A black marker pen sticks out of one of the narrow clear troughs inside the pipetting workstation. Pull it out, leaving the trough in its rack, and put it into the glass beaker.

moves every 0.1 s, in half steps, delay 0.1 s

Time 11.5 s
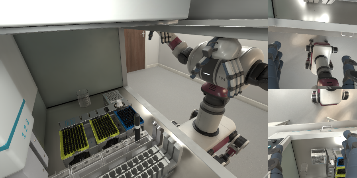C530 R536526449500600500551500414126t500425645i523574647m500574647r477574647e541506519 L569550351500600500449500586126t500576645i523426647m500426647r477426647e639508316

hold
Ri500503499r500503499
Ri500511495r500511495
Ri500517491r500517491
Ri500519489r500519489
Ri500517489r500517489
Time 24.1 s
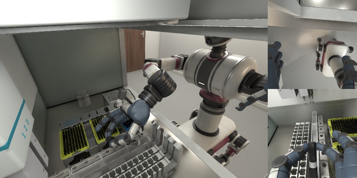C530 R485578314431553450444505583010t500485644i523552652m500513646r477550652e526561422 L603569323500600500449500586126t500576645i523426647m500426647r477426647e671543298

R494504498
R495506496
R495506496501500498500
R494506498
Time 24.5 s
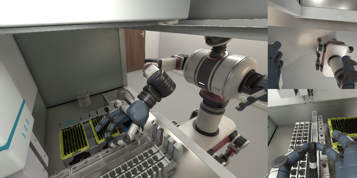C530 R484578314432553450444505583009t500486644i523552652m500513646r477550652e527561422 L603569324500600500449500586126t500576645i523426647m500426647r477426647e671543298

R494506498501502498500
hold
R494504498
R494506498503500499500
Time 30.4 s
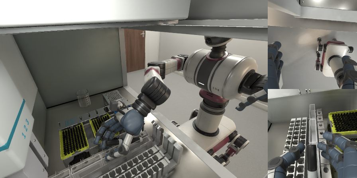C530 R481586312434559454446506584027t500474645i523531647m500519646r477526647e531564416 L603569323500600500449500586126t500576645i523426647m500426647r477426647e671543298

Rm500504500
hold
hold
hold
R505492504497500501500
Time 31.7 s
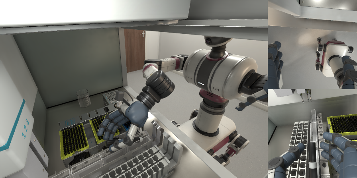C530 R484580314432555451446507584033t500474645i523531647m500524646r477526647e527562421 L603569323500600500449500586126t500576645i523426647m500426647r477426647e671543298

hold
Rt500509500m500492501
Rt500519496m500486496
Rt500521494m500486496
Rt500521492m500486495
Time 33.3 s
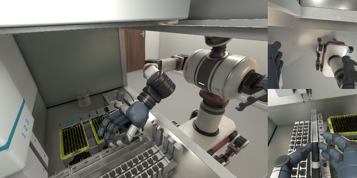C530 R484579314432555451445507584010t500492642i523531647m500520646r477526647e527562421 L603570323500600500449500586126t500576645i523426647m500426647r477426647e671543298

R497502503500500500500
hold
Rt500515492m500486496
hold
hold
R497500503
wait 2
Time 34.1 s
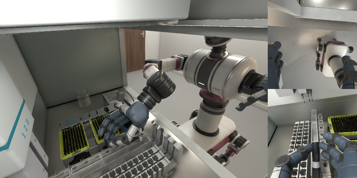C530 R484579314432555451445507583010t500493642i523531647m500521647r477526647e527562421 L603570323500600500449500586126t500576645i523426647m500426647r477426647e671543298

Rt500508496m500493498
Rt500499500m500499500
Rt500498500m500501500
Rt500498500m500503500
Rt500498500m500504500
Rt500489501i500519503m500506500r500520503
Rt500485501i500542499m500502500r500540501
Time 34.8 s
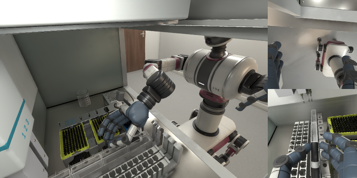C530 R484579314432555451445507583017t500489643i523531647m500524647r477526647e527562421 L603570323500600500449500586126t500576645i523426647m500426647r477426647e671543298

Rt500484501i500547495m500499500r500555494
Rt500491501i500545487r500550487
Rt500497501r500536485
Ri500520489r500518490
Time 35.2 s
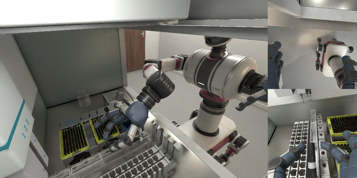C530 R484579314432555451445507584033t500475644i523578644m500525647r477578645e527562421 L603570323500600500449500586126t500576645i523426647m500426647r477426647e671543298

Ri500512492r500513491
Ri500510492r500508493
Rr500506495
Rr500502498
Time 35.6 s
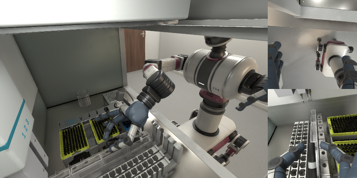C530 R484579314432555451445507584032t500475645i523598633m500524647r477600631e527562421 L603569323500600500449500586126t500576645i523426647m500426647r477426647e671543298

Ri500502498
hold
Rt500505500m500494500
hold
R500502500t500505500m500494500
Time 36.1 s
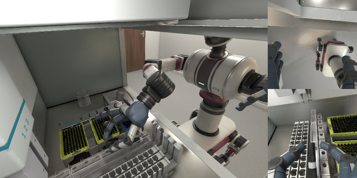C530 R484579314432555451445507583031t500475645i523602629m500523647r477600632e527562421 L603570323500600500449500586126t500576645i523426647m500426647r477426647e671543298

Rt500505500m500494500
Rt500505500m500494500
Rt500505500m500494500
Rt500505500m500494500
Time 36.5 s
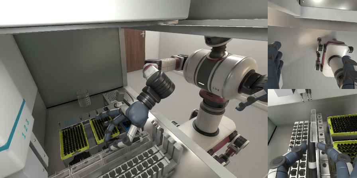C530 R484580314432555451445507583017t500481645i523602629m500516647r477600632e527562421 L603570323500600500449500586126t500576645i523426647m500426647r477426647e671543298

Rt500504499m500493497
Rt500513494i500497503m500478489r500500499
Rt500522489i500495504m500466480r500497502
Rt500525487i500494505m500464477r500494504
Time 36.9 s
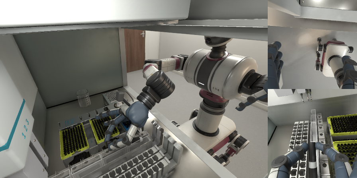C530 R484580314432555451445507583012t500483645i523602629m500513647r477599632e527562421 L603570323500600500449500586126t500576645i523426647m500426647r477426647e671543298

Rt500525487i500494505m500464477r500495504
Ri500494505r500497502
Ri500493505r500499501
Ri500493504r500499501
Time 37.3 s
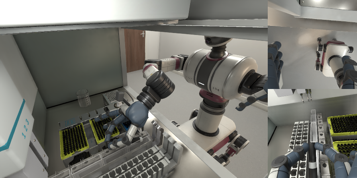C530 R484580314432555451445507584010t500485644i523595635m500512646r477591639e527562421 L603570323500600500449500586126t500576645i523426647m500426647r477426647e671543298

Ri500493504r500498501
Ri500493504r500499501
Ri500493504
Ri500493504
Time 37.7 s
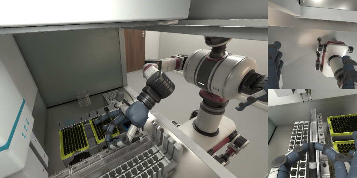C530 R484580314432555451446507584010t500485644i523587640m500512646r477587641e527562421 L603570323500600500449500586126t500576645i523426647m500426647r477426647e671543298

Ri500493503
hold
hold
hold
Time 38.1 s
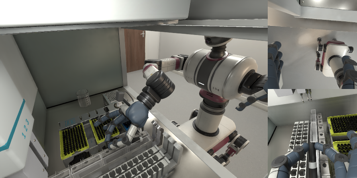C530 R484580314432555451445507584010t500485644i523578645m500512646r477588641e527562421 L603570323500600500449500586126t500576645i523426647m500426647r477426647e671543298

R498502499
hold
R499502497
hold
R500502500
